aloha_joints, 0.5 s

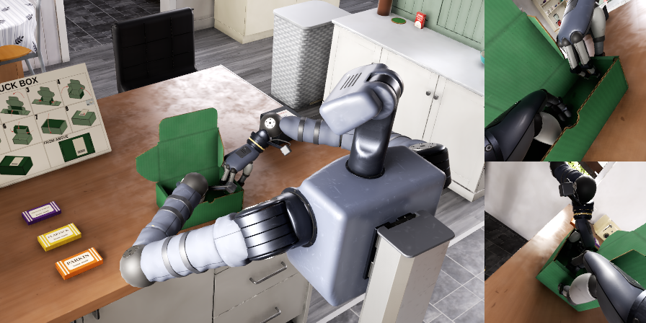R joints 64 27 -73 71 106 -61 -63, 565 -38 991, 1 15 -99, -5 99 15, 6, tips 16 40 123, 23 61 124, 6 60 123, -10 43 55, -22 42 51. L joints 45 36 -63 100 30 -55 36, 576 91 960, 13 -6 -99, -89 43 -14, 14, tips 14 -33 124, 24 -62 125, 6 -62 125, -10 -40 66, -21 -39 59. Torso joints 819. Base. Camera -671 803 2129, 67 -47 -57, -54 -84 6
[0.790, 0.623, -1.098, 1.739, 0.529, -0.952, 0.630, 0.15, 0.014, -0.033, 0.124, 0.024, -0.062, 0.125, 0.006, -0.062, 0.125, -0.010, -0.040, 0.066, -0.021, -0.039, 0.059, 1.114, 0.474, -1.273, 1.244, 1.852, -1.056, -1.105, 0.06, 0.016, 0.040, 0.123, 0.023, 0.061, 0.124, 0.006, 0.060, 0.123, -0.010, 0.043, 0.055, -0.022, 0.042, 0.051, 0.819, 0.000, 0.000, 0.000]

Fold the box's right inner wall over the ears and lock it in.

[0.781, 0.609, -1.105, 1.703, 0.529, -0.927, 0.624, 0.21, 0.021, -0.027, 0.126, 0.024, -0.062, 0.125, 0.006, -0.062, 0.126, -0.010, -0.041, 0.065, -0.021, -0.039, 0.059, 1.084, 0.431, -1.277, 1.159, 1.853, -1.056, -1.155, 0.00, 0.016, 0.052, 0.119, 0.023, 0.057, 0.123, 0.006, 0.060, 0.123, -0.010, 0.043, 0.056, -0.022, 0.042, 0.051, 0.818, 0.000, 0.000, 0.000]
